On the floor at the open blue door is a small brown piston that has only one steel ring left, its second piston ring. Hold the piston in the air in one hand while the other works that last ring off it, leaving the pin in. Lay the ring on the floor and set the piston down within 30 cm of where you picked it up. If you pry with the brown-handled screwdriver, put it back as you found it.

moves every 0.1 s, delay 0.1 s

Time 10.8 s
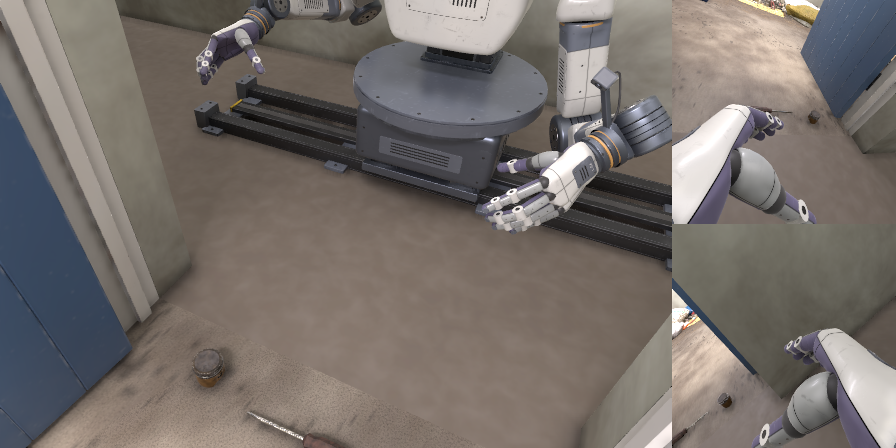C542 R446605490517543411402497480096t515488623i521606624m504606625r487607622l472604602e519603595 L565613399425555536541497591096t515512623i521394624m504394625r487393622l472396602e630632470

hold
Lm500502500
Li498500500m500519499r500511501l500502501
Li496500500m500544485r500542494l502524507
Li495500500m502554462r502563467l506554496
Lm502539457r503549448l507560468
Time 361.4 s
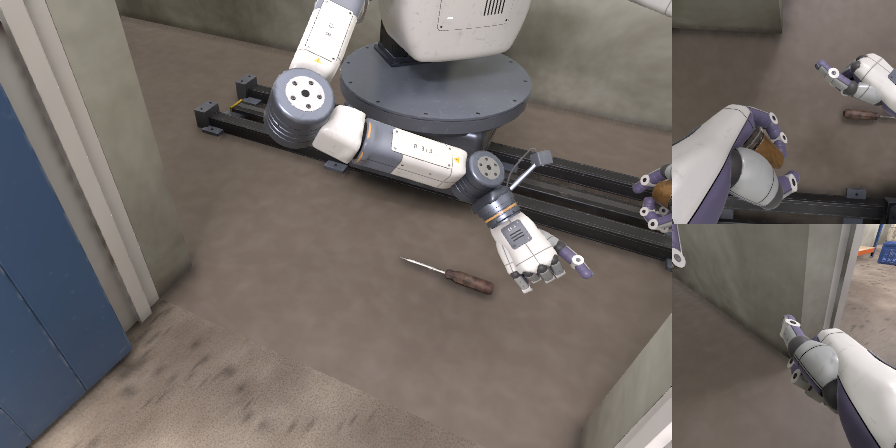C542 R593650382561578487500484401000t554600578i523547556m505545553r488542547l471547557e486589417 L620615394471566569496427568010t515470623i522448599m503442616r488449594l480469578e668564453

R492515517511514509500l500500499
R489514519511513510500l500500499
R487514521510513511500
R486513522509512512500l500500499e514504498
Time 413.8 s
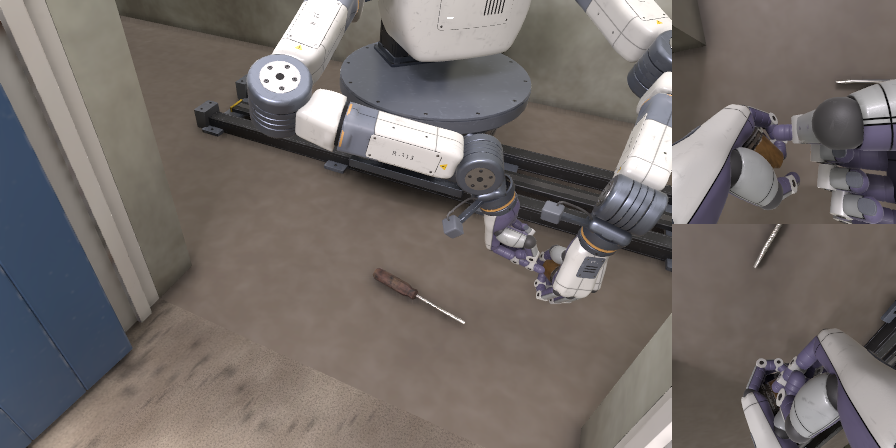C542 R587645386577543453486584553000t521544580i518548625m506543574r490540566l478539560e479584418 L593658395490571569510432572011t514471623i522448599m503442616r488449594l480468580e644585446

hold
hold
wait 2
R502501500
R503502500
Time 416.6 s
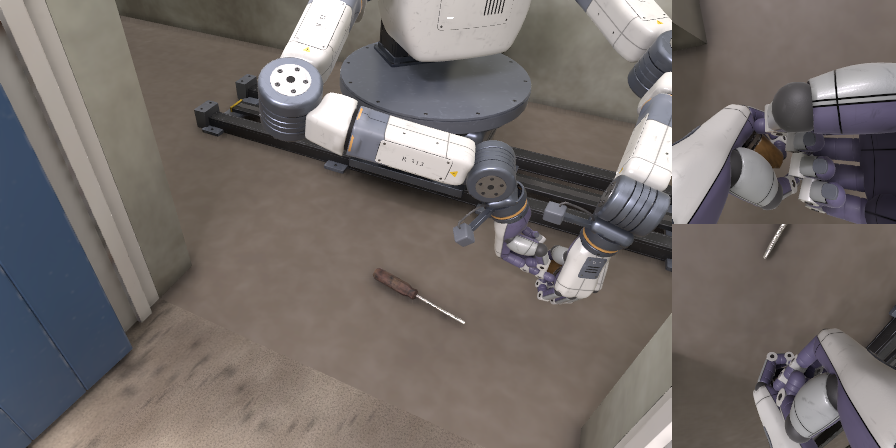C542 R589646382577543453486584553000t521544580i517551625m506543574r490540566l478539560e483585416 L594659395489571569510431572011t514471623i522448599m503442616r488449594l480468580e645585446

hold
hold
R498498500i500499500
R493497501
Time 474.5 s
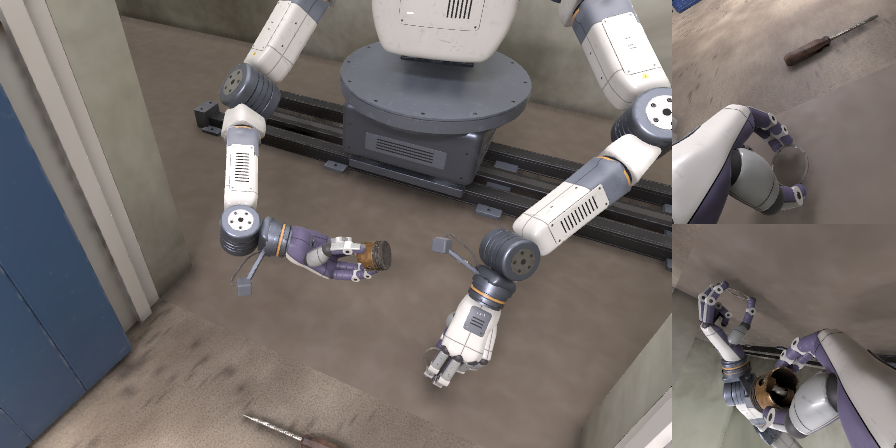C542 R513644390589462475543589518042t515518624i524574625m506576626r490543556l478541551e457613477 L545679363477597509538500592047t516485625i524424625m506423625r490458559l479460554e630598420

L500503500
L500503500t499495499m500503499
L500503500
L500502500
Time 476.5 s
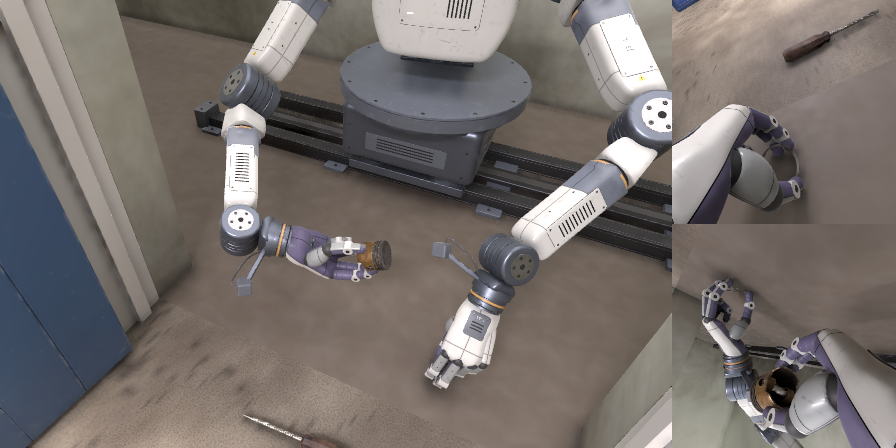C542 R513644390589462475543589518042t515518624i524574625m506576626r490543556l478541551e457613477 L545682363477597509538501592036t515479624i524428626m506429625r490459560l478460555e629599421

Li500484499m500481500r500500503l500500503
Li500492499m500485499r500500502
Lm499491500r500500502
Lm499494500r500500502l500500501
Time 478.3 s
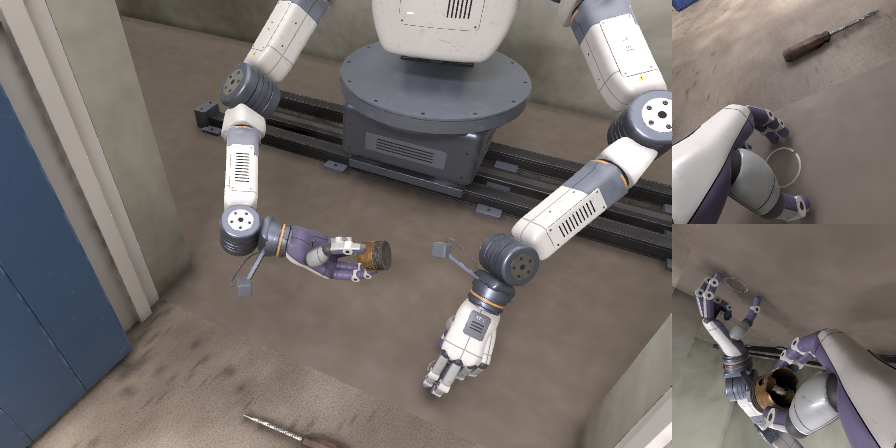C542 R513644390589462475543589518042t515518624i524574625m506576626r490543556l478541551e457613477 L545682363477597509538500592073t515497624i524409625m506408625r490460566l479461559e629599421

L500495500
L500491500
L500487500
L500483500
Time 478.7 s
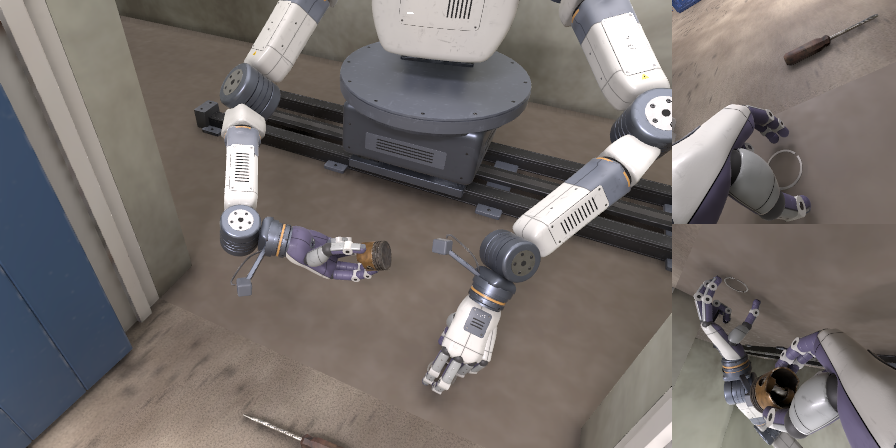C542 R513644390589462475543589518042t515518624i524574625m506576626r490543556l478541551e457613477 L544679363477597509538501592073t515497624i524409625m506409625r490460566l479461559e630598420

L500481500
L500482499
L501486500
L500489500
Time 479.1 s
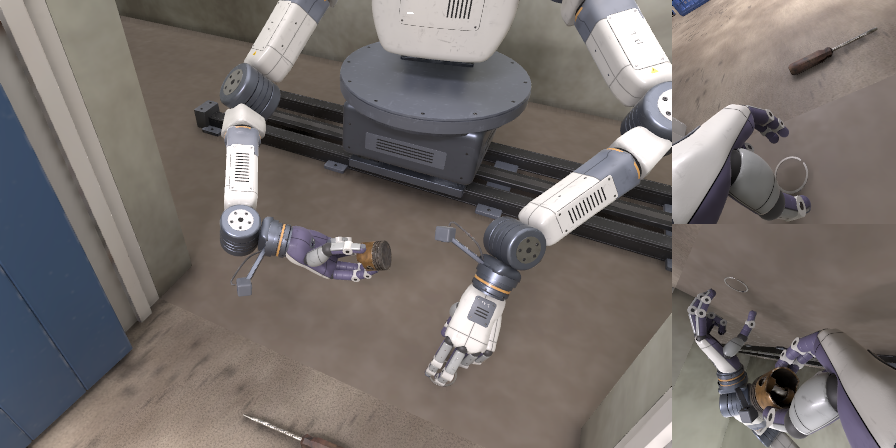C542 R513644390589462475543589518042t515518624i524574625m506576626r490543556l478541551e457613477 L545672363477597509538501592073t515497624i524409625m506409625r490460566l479461559e632595419

L500492500
L499496500
hold
hold
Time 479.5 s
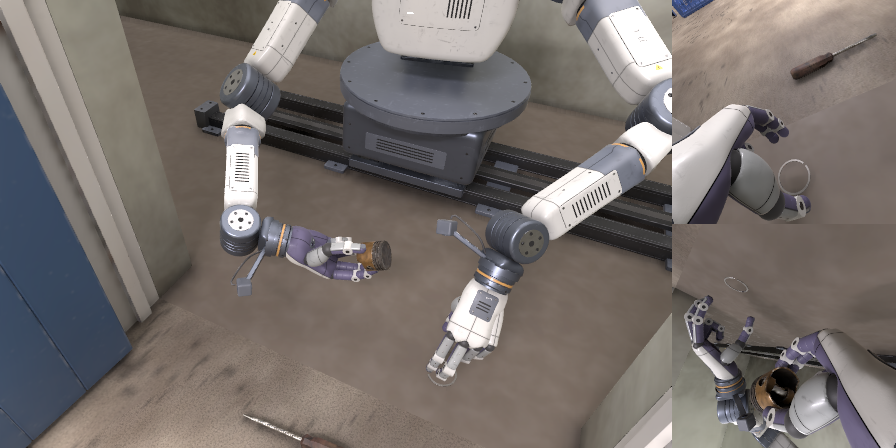C542 R513644390589462475543589518042t515518624i524574625m506576626r490543556l478541551e457613477 L545669363477597509538500592073t515497624i524409625m506409625r490460566l479461559e634593419

L500499500t500499500i500501500m500502500
L499495503502499503500
L498491505504497506500
L497486508507496510500
L496483511508496512500
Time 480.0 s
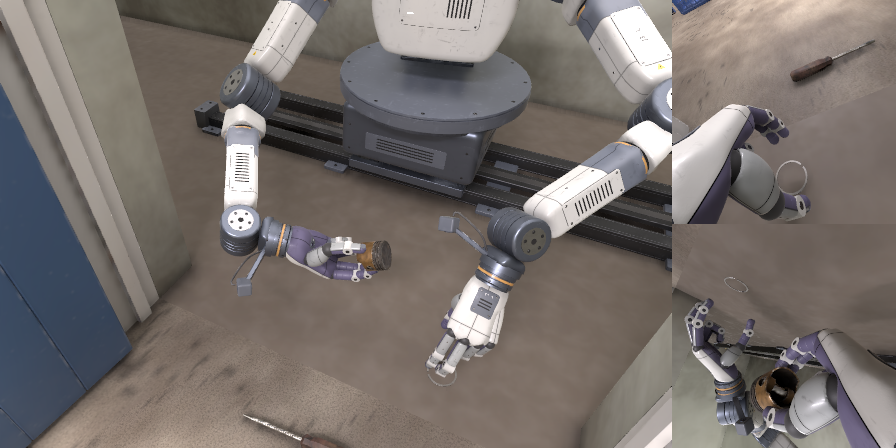C542 R513644390589462475543589518042t515518624i524574625m506576626r490543556l478541551e457613477 L544668364474596510537500593072t515497624i524410625m506410625r490460566l479461559e635593419

L496480512509495514500
L495479512509494515500
L495479513510494515500
L494480513510495515500
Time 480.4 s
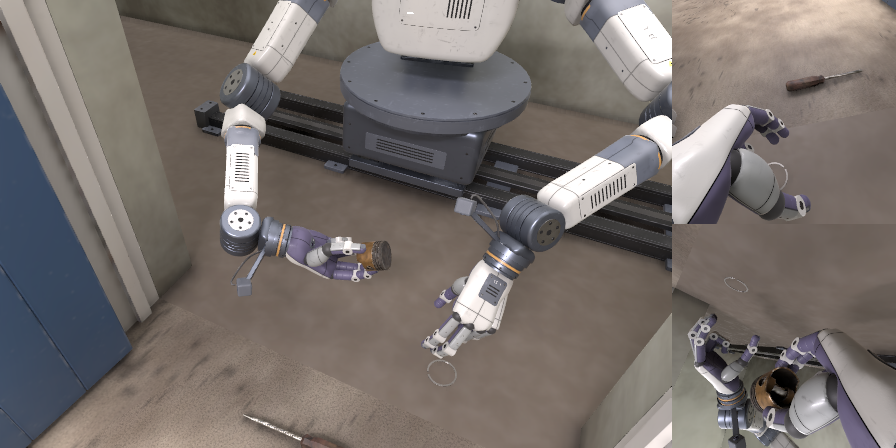C542 R513644390589462475543589518042t515518624i524574625m506576626r490543556l478541551e457613477 L541659369454587519530495595071t515497624i524410625m506410625r490460566l479461559e641592421

Rt502523495i499489498m500489497 L495480513510495515500
L494479513510494515500
L495480513510494515500
L494480514509495515500
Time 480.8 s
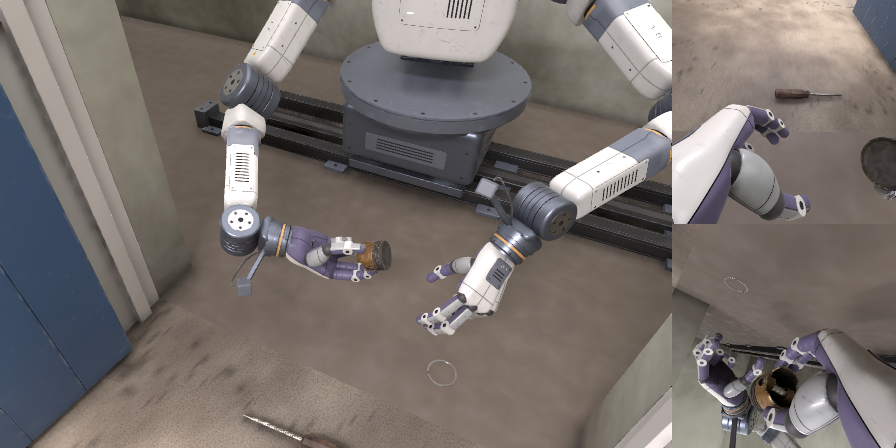C542 R513644390589462475543589518042t515518624i524574625m506576626r490543556l478541551e457613477 L538650375435572526524487596071t515497624i524410625m506410625r490460566l479461559e647593424

L495480514509495515500
L494480514510494515500
L493481514510494515500
L490483514509495514500
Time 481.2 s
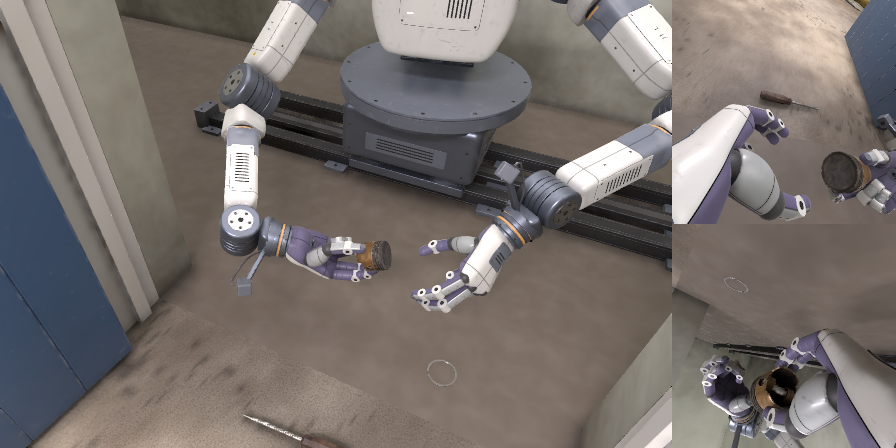C542 R513644390589462475543589518042t515518624i524574625m506576626r490543556l478541551e457613477 L536642380422555528521480596071t515497624i524410625m506410625r490460566l479461559e651595428

L481494514506497510500
L472504513503498505500
L471510511
L477509508
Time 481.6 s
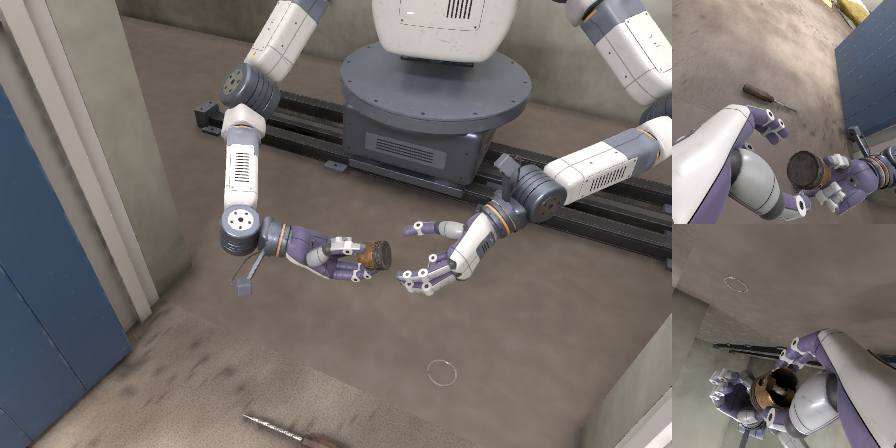C542 R513644390589462475543589518042t515518624i524574625m506576626r490543556l478541551e457613477 L528637386412538528518473595071t515497624i524410625m506410625r490460566l479461559e649602432

L484507505500500500500
L490505503
L496502501
hold
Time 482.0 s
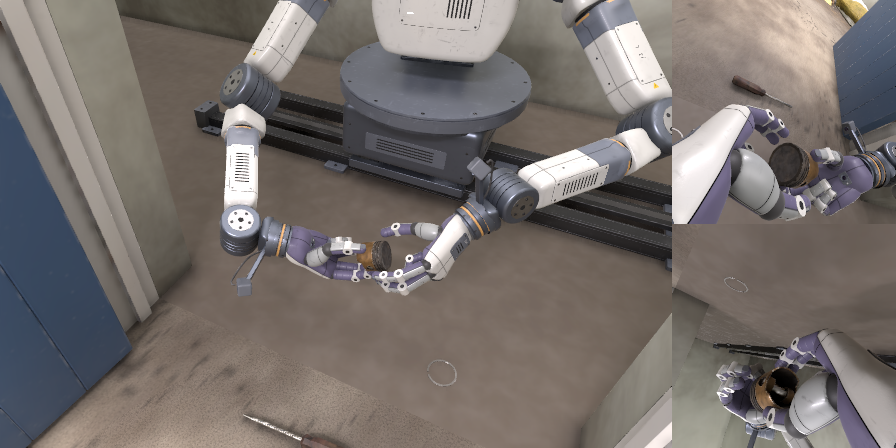C542 R513644390589462475543589518042t515518624i524574625m506576626r490543556l478541551e457613477 L520640388411537528518473595071t515497624i524410625m506410625r490460566l479461559e642608433

L499500500
hold
L500500500
Lt500493500i500506500m500505500
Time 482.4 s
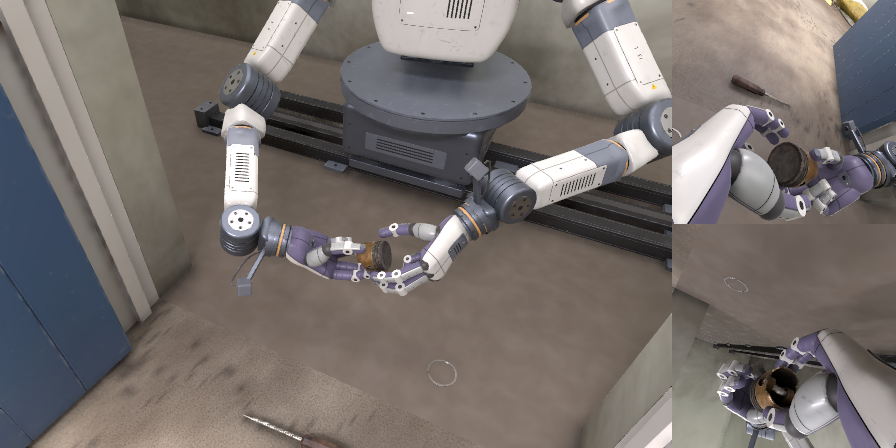C542 R513644390589462475543589518042t515518624i524574625m506576626r490543556l478541551e457613477 L520640388411537528518473595071t515497624i524410625m506410625r490460566l479461559e642608433

L500500500
Li500506500m500505500
Lt500495500i500506500m500505500
Lt499495500i500505500m500505500
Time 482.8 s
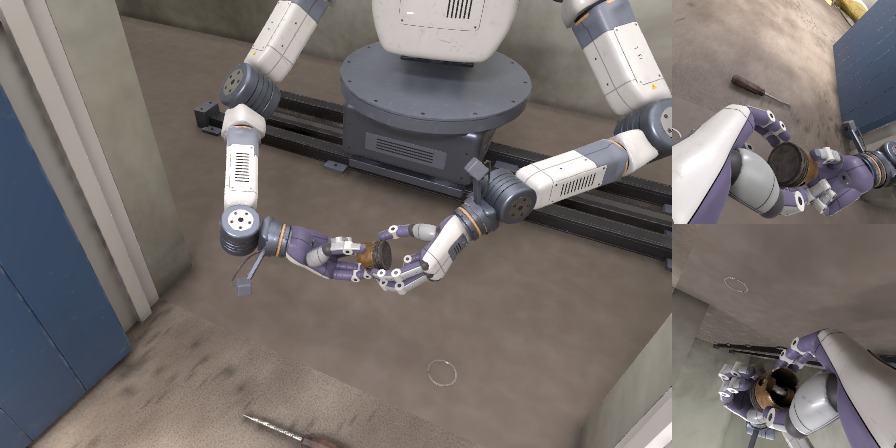C542 R513644390589462475543589518042t515518624i524574625m506576626r490543556l478541551e457613477 L520640388411537528518473595059t516490624i524417625m506416625r490460566l479461559e642608433

Rt503523495 Li500505500m500504500
Lt500496500i500505500m500504500
Lt500496500i500505500m500504500
Lt500496500i500505500m500504500
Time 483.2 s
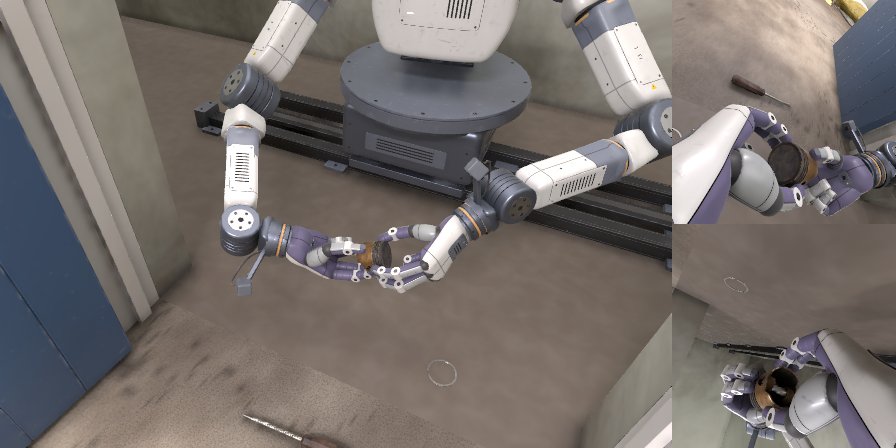C542 R513644390589462475543589518042t516518624i524575625m506575626r490543556l478541551e457613477 L520640388411537528518473595047t515485624i524423625m506422625r490460566l479461559e642608433

Lt500501500i500499500m500504500
Li500499500m500504500
Lt500496500i500503500m500501500
Lt501488499i499507499m500504499r500500498l500500498
Lt501481497i499510498m500507498r500500497
Lt501482497m500508498r500500497l501500497
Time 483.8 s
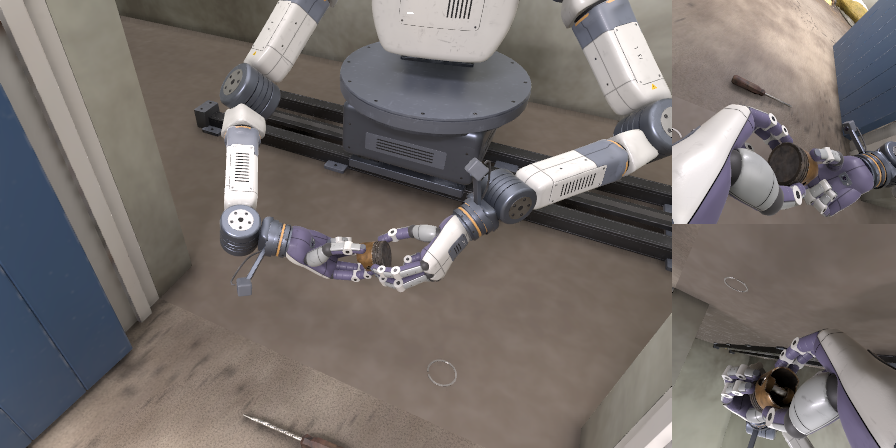C542 R513644390589462475543589518042t516518624i524575625m506575626r490543556l478541551e457613477 L520640388411537528518473595044t515484624i524425625m506424625r490460566l479461559e642608433

Lt501481496i499511498m500510497r500500497
Lm500510498r500500497l501499498
Lm500509498r500500497l500500498
Lr500500497l500500498
Rt501518497i499491499m500492498
Rt500506499i499497499m500497499 Lr500499497l500499498
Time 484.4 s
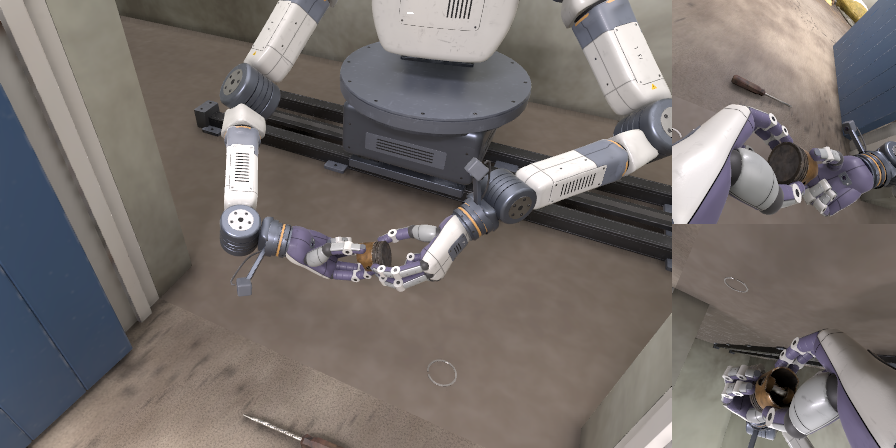C542 R513644390589462475543589518042t516518624i524575625m506575626r490543556l478541551e457613477 L520640388411537528518473595041t515482624i524426625m506425625r490460560l479460555e642608433

Rt500499500i500501500m500501500
Rt500497500i500503500m500503500
Rt500495500i500505500m500505500 Lr500499499l500499499
Rt500485500i500516500m500516500r500498504l500500503
Rt500488500i500513500m500513500r500499503l500499503
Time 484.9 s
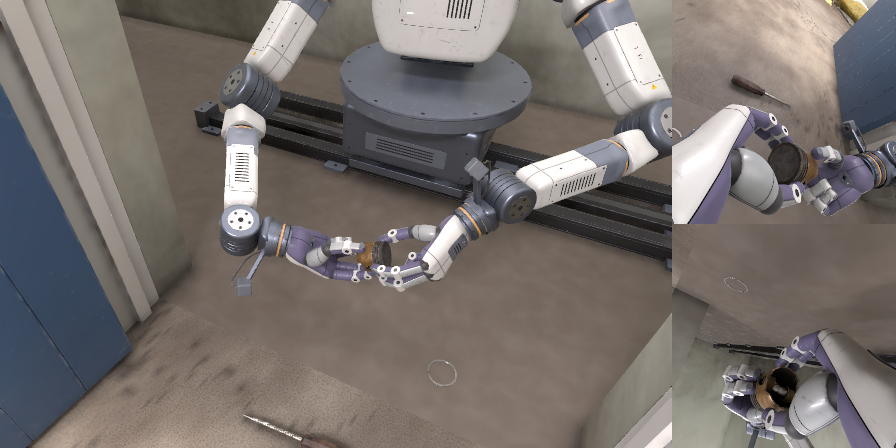C542 R513644390589462475543589518049t516514624i524578625m506579626r490543556l478541551e457613477 L520640389412537528518473595041t515482624i524426625m506425625r490459557l478459552e642608433

Rm500507500r500498507l501498506 Lr499499499l500499499
Rr500499504l500499503
Rr500500504l500500503
Rm500500499r500500502l500500502
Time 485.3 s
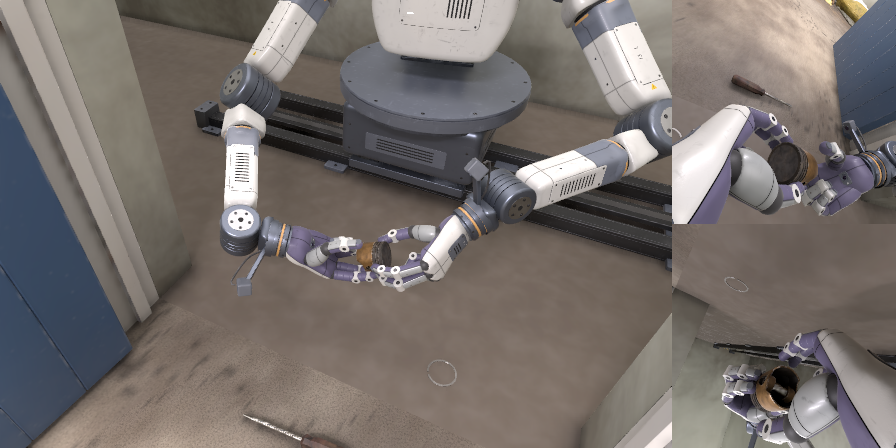C542 R513644390589462475543588518073t516503624i524591625m506591626r490541562l478540556e457613477 L520640389412537528518473595041t514482624i524426625m506425625r490458556l478458551e642608433

Rt499501500r500500502
hold
Rr500499502l501500501
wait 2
R499500500l500499501
R494503502
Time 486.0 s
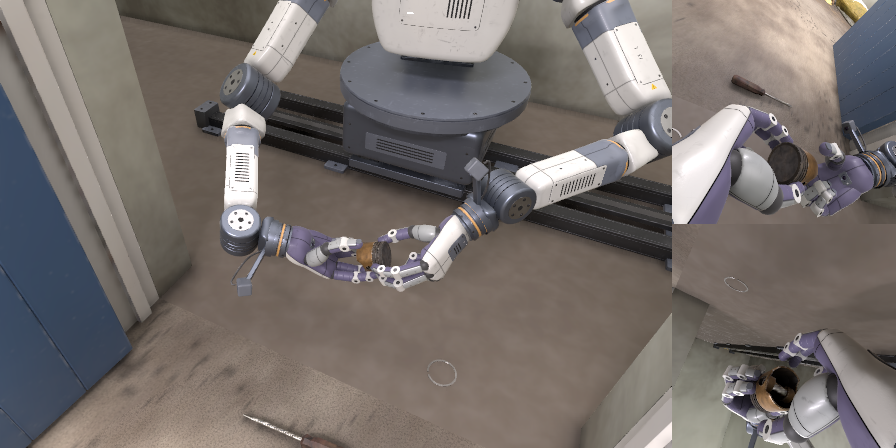C542 R513644390589462475543588518073t515503624i524591625m506591625r490540566l479540559e457613477 L520640389411537528518473595041t514482624i524426625m506425625r490458556l478458551e642608433

R488505505
R480507512500502501500 Lt503482496r500499500
R477507520499504502500
R483503530499508505500
